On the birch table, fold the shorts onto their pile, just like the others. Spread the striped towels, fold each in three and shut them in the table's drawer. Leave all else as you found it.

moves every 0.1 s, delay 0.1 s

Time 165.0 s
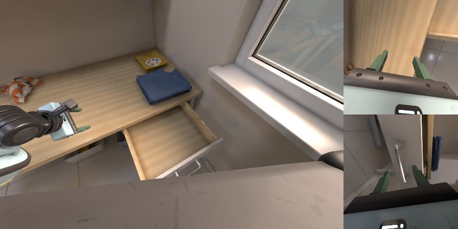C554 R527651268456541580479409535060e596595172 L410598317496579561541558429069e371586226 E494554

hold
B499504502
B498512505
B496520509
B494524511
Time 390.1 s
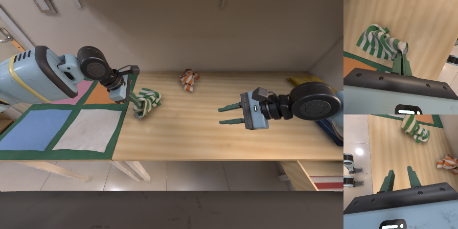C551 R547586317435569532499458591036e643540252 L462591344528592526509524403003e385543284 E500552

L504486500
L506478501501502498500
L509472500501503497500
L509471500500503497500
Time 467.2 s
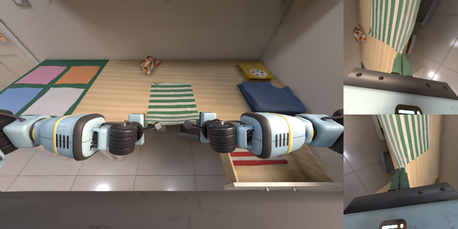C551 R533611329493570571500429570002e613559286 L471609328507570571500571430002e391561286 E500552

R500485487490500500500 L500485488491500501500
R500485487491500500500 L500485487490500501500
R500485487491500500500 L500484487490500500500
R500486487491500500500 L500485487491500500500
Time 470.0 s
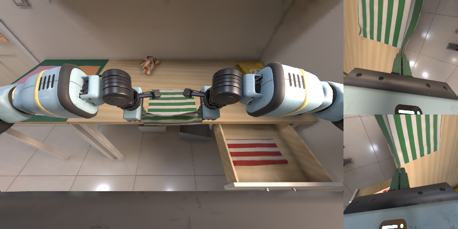C551 R533598333493592538500462593002e611547290 L470596332507592538500538407002e393548289 E500552

R500505518496500500500 L500505518496500500500
R499505518496500500500 L500505518496500500500
R499505517496500500500 L500506517496500500500
R499506516496500500500 L499507517495500500500
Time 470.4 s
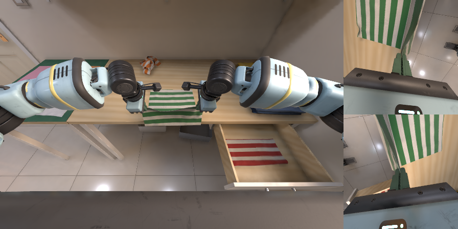C551 R532600341493595531500469595002e607547292 L470598340507595531500531405002e396549291 E500552

R499507516496500500500e491499505 L499507517496500500500
R499508516496500500500 L500508516497500500500
R499509515497500500500 L499510516497500500500e508500504
R499511515498500500500 L499511516497500500500
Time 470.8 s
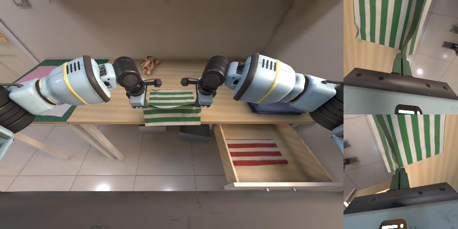C551 R532604349493597525499475597002e601548295 L470603348507597525500525403002e401550294 E500552

R499512515498500500500 L499511516498500500500
R499514514497500500500 L499514514498500500500
R499514513497500500500 L499514513498500500500
R499514512498500500500 L500515513497500500500
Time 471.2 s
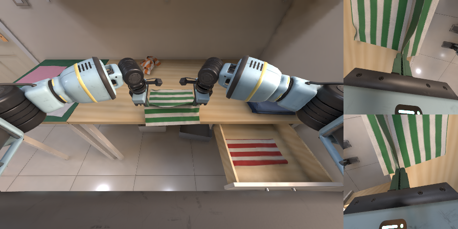C551 R532609355493597521499479598002e598550297 L469607354507597522500522402002e405552295 E500552

R499514511498500500500 L500515512497500500500
R499515511498500500500 L500515511
R500516510498500500500 L500515510499500500500
R500516509 L499516509498500500500
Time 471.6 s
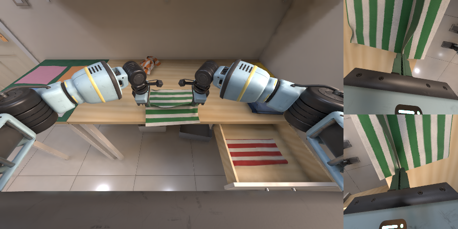C551 R531617360493598518499482598002e591555299 L469615360507598518500518402002e410556297 E500552

R500517509499500500500 L500517509
R499518508498500500500 L500518508499500500500
R499515506 L500515506
R499510504 L499511504499500500500
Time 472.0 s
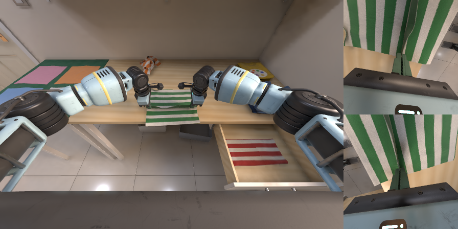C551 R531624363493599516499484599002e588558299 L469622363507598516500516401002e414559298 E500552

R500506502 L500506502
hold
hold
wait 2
R501500498 L500500499
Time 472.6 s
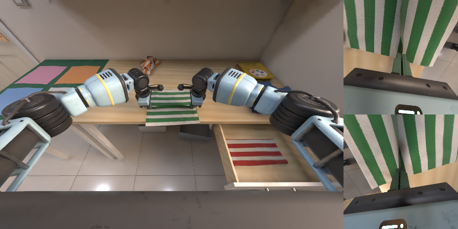C551 R531626364493598516499484599002e586559299 L469624364507599516500516401002e416560298 E500552

R501500495 L500500498
R501501493499500500500
R501502494499500500510e504497499 L501501499500500500510
R500501497500500500507 L501501499500500500507
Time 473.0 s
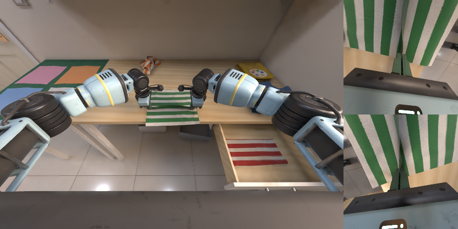C551 R531626362493599515499484599002e588559299 L469624364507599516500516401002e415560298 E500552

hold
hold
L500500501
hold
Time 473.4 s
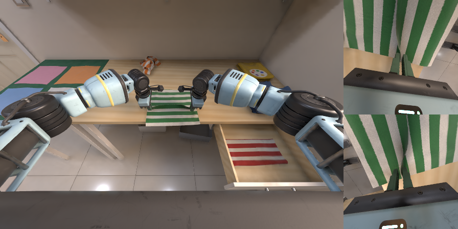C551 R531626362493599516499484599012e588559299 L469625364507599516500516401008e415560298 E500552

hold
hold
R500500501500500500510 L500500500500500500510
R500500503 L500500502
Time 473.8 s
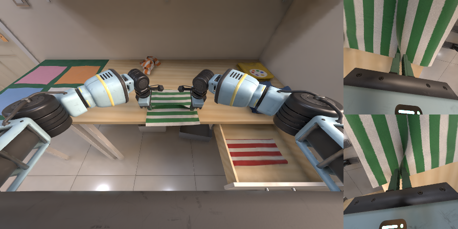C551 R531626362493599516499484599009e588559299 L469624364507599516500516401010e416560298 E500552

R500500505500500500513 L500500504500500500512
R500500506 L500500506
R500500508500500500511 L500500507500500500511
R500500509 L500501507
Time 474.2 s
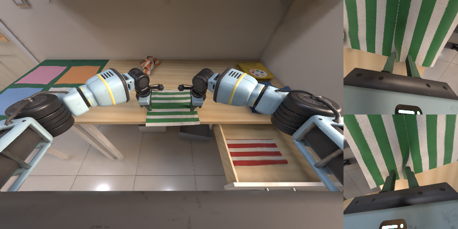C551 R531626364493599516499484599036e587559299 L469624366507599516500516401036e417560298 E500552

R500500509500500500504 L500501508500500500503
R500500509 L500500508
R500500510501500500500 L500500508501500500500
R500500511 L500500509
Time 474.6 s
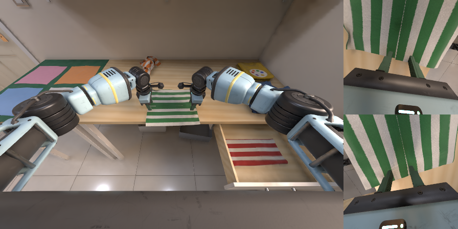C551 R531626368493599516499484599044e583559300 L469625369507599516500516401044e420560299 E500552

R500500512502500500500 L500500510501500500500
R500499513 L500499510502500500500
R500499511502500500500 L501499509502500500500
R500498508502501500500 L500498506502500500500
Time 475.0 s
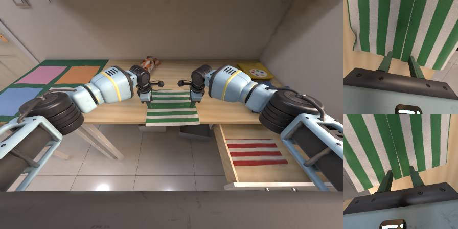C551 R532626374493598518499482598044e578559301 L469624374507598518500518402044e424560300 E500552

R499495504503500500500 L500495503503500500500
R500486502504500500500 L499486502505500500500e489491500
R501479501505500500500 L500478502506500500503e486487500
R500476500507500500500 L500475501506500500500e485488499
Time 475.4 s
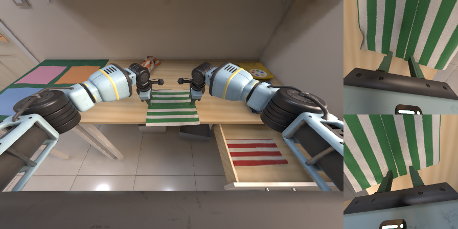C551 R531622375493597523499477597044e579558301 L469620375507597524500524403044e422559300 E500552

R500478498508500500505 L500478498507500500506e482490497
R501480491510500500500 L500480491510500500500
R502482482511500500505 L500483481511499500504
R503484473511500500500e534491489 L501484471511500499500
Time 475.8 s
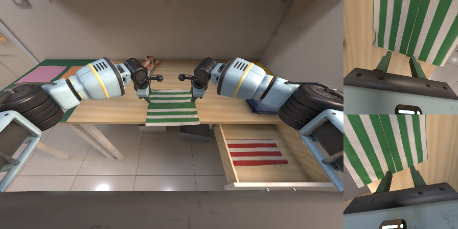C551 R532611371493592538499462592054e592552299 L469609370506592538501538408054e410553297 E500552

R502486468512500500504e532492488 L502485466512500499504
R501489466512500500500 L502489464512500500500
R501493466511500500503 L502493465512500500504
R501498469511500500500 L501498468511500500500
